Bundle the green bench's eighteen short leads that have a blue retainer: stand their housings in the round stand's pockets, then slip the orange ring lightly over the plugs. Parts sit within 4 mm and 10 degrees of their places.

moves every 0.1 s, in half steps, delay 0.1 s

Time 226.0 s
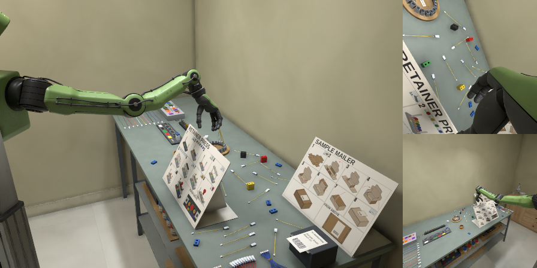C524 R508653611497582443579537548062t515508625i521585626m504586625r488587622e434618584

R497528455486504501500
R496542448482506504500
R495548450484508505500
R493544458488508505500
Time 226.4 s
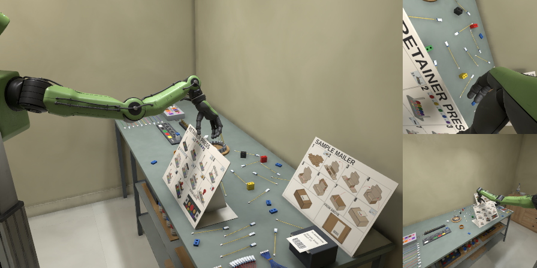C524 R507659602493576435580543542062t515508625i521585626m504586625r488587622e434622581

R493536467491508504500
R493526476492506502500
R495520484495502502500
R496516486495502502500
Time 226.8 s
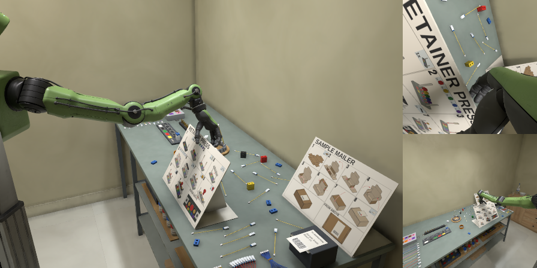C524 R505666595488571431581548534062t515508625i521585626m504586625r488587622e434625578

R497514489
R498508492497502501500
hold
hold
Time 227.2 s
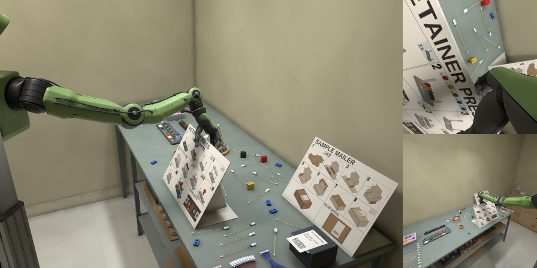C524 R505669593486569429581549532062t515508625i521585626m504586625r488587622e434626577

hold
Rt500504500i500495500m500495500r500495500
hold
Rt500504500m500495500r500495500
Rt500504500i500495500m500495500r500495500
Rt500504500i500495500m500495500r500495500
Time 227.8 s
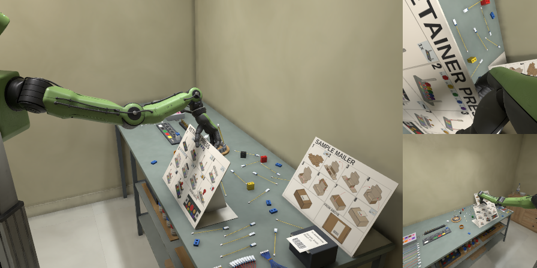C524 R505669593486569429581549532054t515512625i521581626m504581625r488582622e434626577

Rt500504500i500495500m500495500r500495500
Rt500504500i500495500m500495500r500495500
Rt500504500i500494500m500495500r500495500
Rt500504500i500494500m500495500r500495500
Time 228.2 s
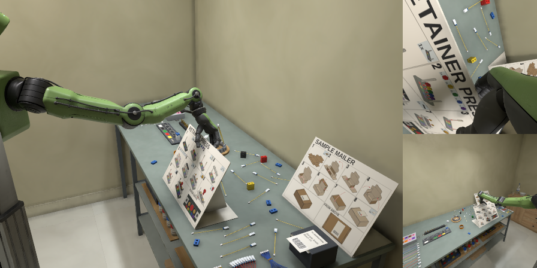C524 R505669593486569429581549532044t515516625i521575626m504575625r488576622e434626577

Rt500504500i500494500m500495500r500495500
Rt500505500i500494500m500495500r500495500
Rt500505500i500494500m500495500r500495500
Rt500505500i500494500m500495500r500495500
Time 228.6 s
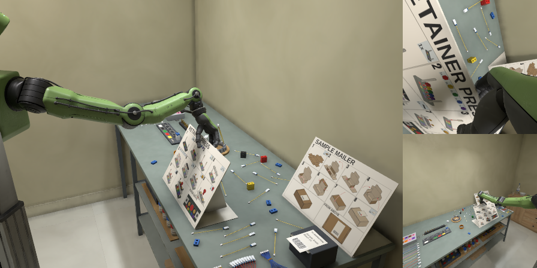C524 R505669593486569429581549532033t515521625i521568626m504569625r488570622e434626577

Rt500505500i500494500m500495500r500495500
Rt500505500i500494500m500495500r500495500
Rt500506500i500494500m500495500r500495500
Rt499506500i500494500m500495500r500495500
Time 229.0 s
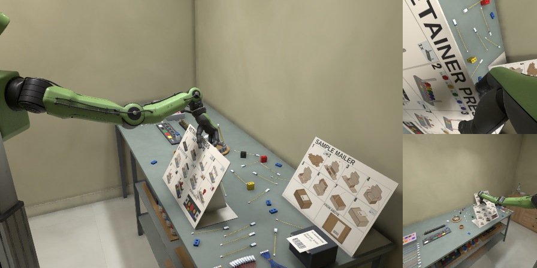C524 R505669593486569429581549532020t515527625i521561626m504563625r488564622e434626577

Rt499506500i500494500m500495500r500495500
Rt500506500i500498500m500495500r500495500
Rt500506500i500499499m500495500r500495500
Rt500506500m500495500r500495500
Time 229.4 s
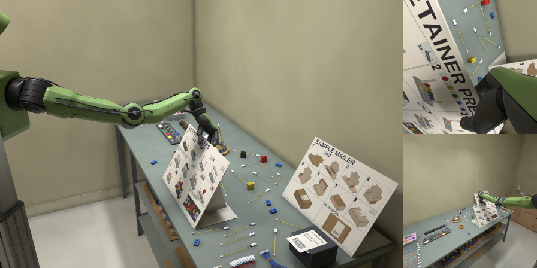C524 R505669593486569429581549532008t515533625i521555626m504557626r488558622e434626577

Rt500506500m500499500r500495500
Rt500506500
Rt501505498i500497499m500497498r500498499
Rt501512495i499493498m500494497r500496498
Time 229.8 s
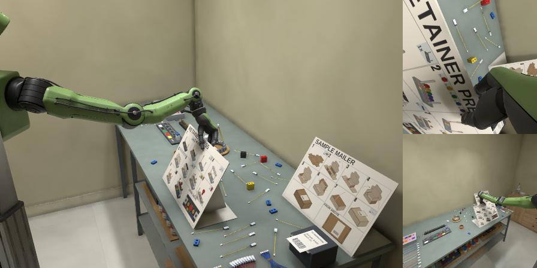C524 R505669593486569429581549532002t515539625i521555625m504555626r487554623e434626577

Rt502518491i499489496m500492496r501495498
Rt502520492
hold
Rr500496498
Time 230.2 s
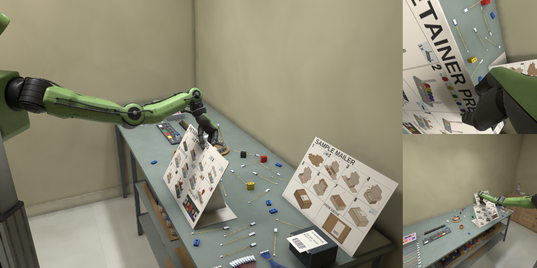C524 R505669593486569429581549532000t515540624i521553625m504553625r488553622e434626577

R497498501
hold
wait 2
R494496499498502499500
R488494498496504500500
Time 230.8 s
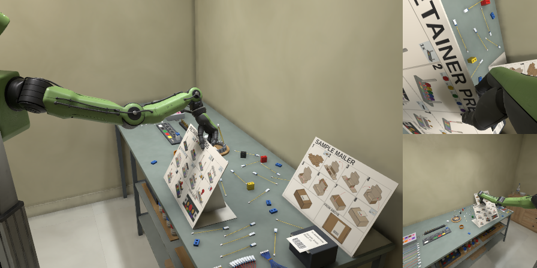C524 R505668593486569429581549532000t515540624i521553625m503553625r487553622e434626577

R482490495496506500500
R480488491494506499500
R473486488491508495500
R465484484489510494500
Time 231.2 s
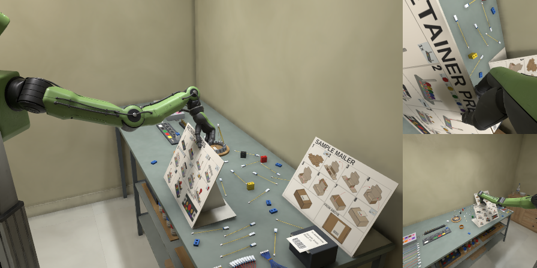C524 R501666592484566427582550527000t515540624i521553625m503553625r487553622e433628576

R467486485489508494500
R471488487489506494500
R475490491492504494500
R479492493494502494500
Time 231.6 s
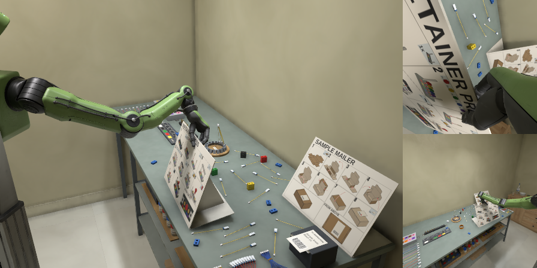C524 R495664589483562423586548519000t515540624i521553625m503553625r487552622e433632571

R487496495
R493498496
hold
hold
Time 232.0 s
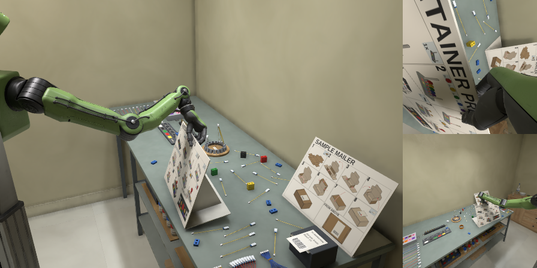C524 R493663589483561422587546518000t515540624i521553625m503553625r487552621e433634568

Rt501519492m501494498
hold
hold
R498498499498500499500
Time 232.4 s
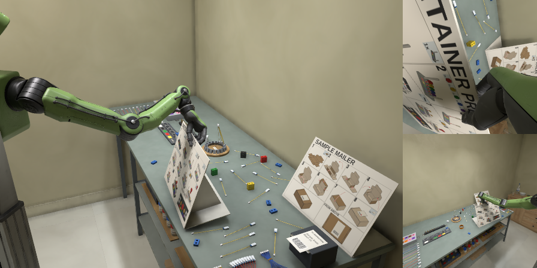C524 R493663588483561422587547518000t515540624i521553625m504553626r487552621e433634568

hold
hold
R498494499
R498482499e500482500
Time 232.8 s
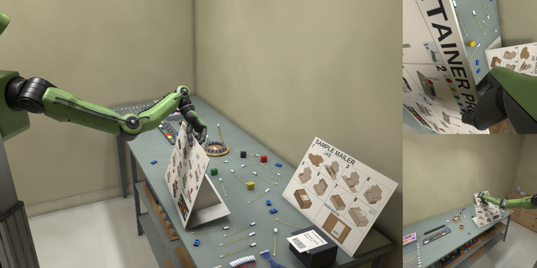C524 R493663588484561422587546518000t515540624i521553625m504553626r487552621e433634568

R498464499e500464500
R499450497e502452501
R499444497e502450501
R498440499t499519492i499489496m500496498e502450501
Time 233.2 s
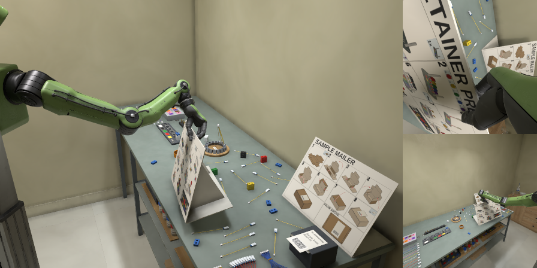C524 R493655588484560422587546518000t516540624i521554625m504552625r488550621e433628568

R497446501e502452501
R497458501e499456502
R498472499e499464502
hold
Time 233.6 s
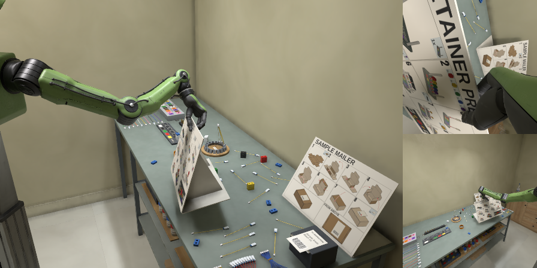C524 R493645588484560422587546518000t515540624i520554625m504552625r488550621e433617568

hold
hold
hold
hold
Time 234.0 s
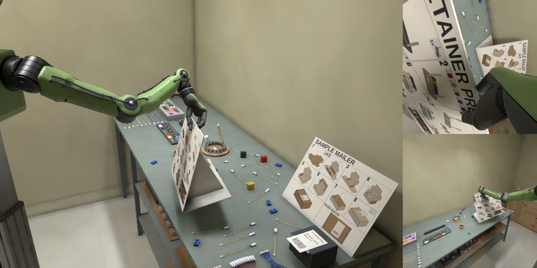C524 R493645588484560422587546518000t515540624i520554625m504552625r488550620e433615568

B500500502
B497500507
B493500517
Rt498518492i500488495 B488500529
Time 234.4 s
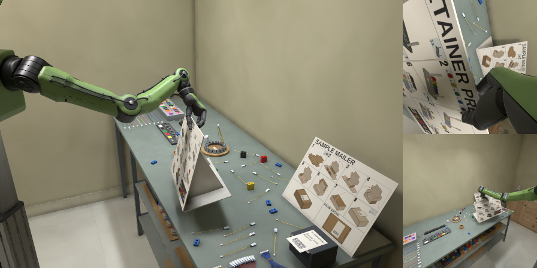C524 R492645590485560422587546519000t515540624i520554625m504552625r488550620e432615569

R496496500 B484499540
R495496501500500500500 B480499548
B476499556
B473499563
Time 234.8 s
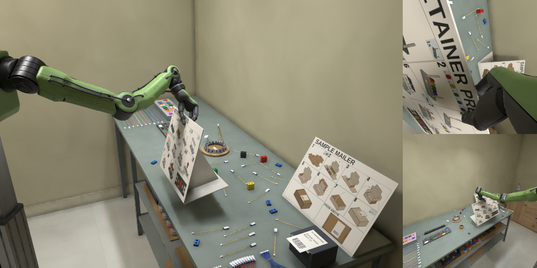C524 R484644605494560421584546529000t515540624i522553625m504552625r487550621e428615575

R498498499 B471498570
B469498575
B467498578
R497496500 B466497580
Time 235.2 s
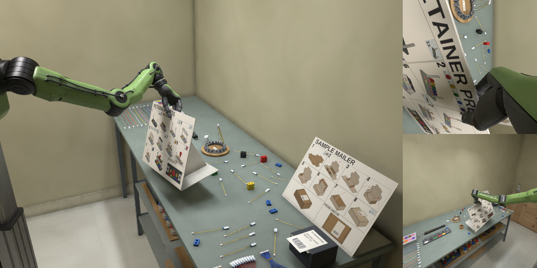C524 R466645627511561421576546546000t515540624i522553625m504552625r487550621e417615586

B466497582
B467497579
B468498575
B469498571
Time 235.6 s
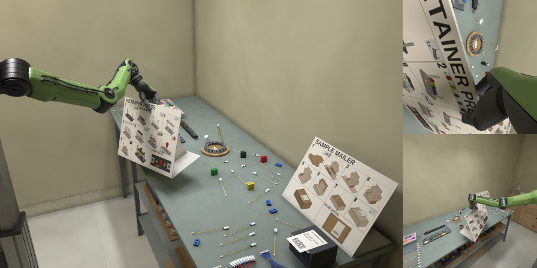C524 R439644648530561426562546563000t515540624i522553625m504552625r487550621e403615596

B471498567
B474498561
B478498553
R500500500 B482499543
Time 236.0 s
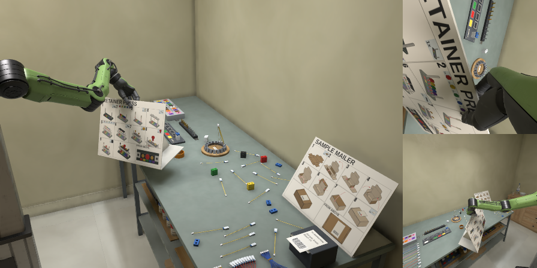C524 R418644658542561433550546573000t515540624i522553625m504552625r487550621e389615601

B486499534
R502498500 B490499524
Rt497518492r501498499 B494499514
R502498500 B499499504
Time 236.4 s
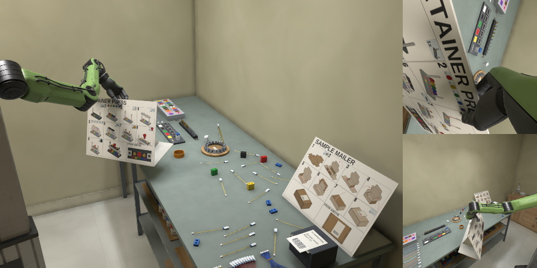C524 R404644662550560438542546578000t515540624i522553625m504552625r487550621e381615603

B505499499
B511499498
B516499498
B521499498
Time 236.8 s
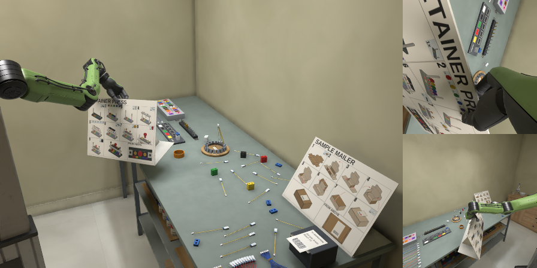C524 R405644663549561437542546578000t515539624i522553625m504552625r488550620e381615604

B527499497
B533500496
B538500495
B542500492
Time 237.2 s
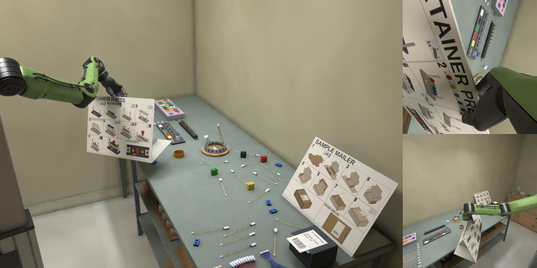C524 R401644672548561436544546577000t515539624i522553625m504552625r488550620e377615612

B546499490
B551499489
B555499489
R498498501t498518493m501497499 B559500489
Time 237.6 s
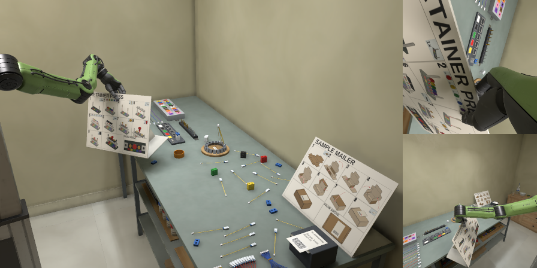C524 R397644684546561435546546576000t515539624i522553625m504552625r488550620e370615627

B563500487
B566499484
B568499482
B570499484
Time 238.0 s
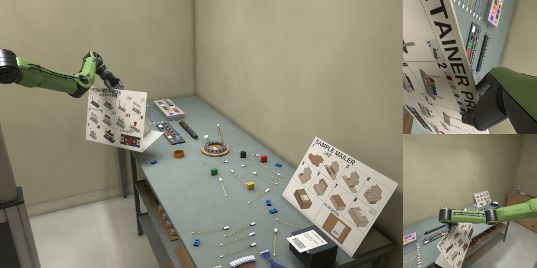C524 R390644706542560432550546573000t515539624i522553625m504552626r488550621e361615647

B572499484
B574499482
B575499482
B575499481
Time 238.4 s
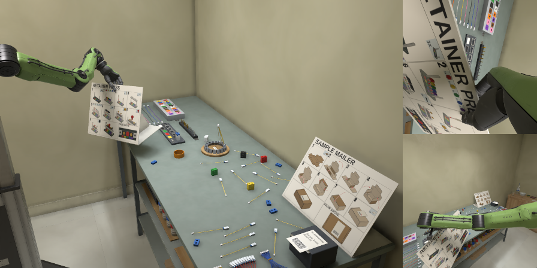C524 R384644728539560430554546570000t515539624i522553625m504552626r488550620e352615670

B575499481
B575499481
B575499481
R499498498 B573499481
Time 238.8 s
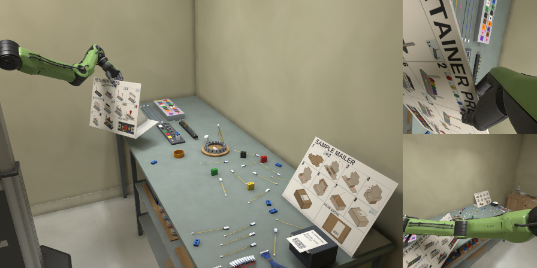C524 R379644751535560428558546567000t515539624i522553625m504552626r488550620e344615695

B572499481
B570499482
B567499483
R499498498 B564499484
